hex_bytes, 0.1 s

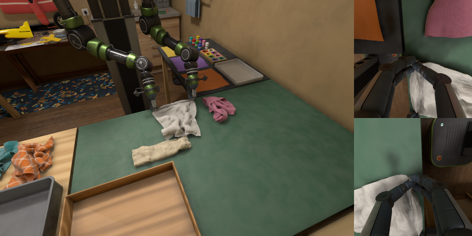R -151 584 680, 1 100 -3, -32 4 95, 0, tips 0 -6 145, 12 3 146, -12 5 146. L 66 575 759, -1 100 4, 22 4 -97, 0, tips 0 7 144, 12 -2 146, -12 -3 146. Base. Camera 600, -3 70 72, 100 4 0

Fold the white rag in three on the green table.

8068177D17C4800800FFF8008008008008008008008008007F87F27EC800800800FFF800800800800800800800800800800800800
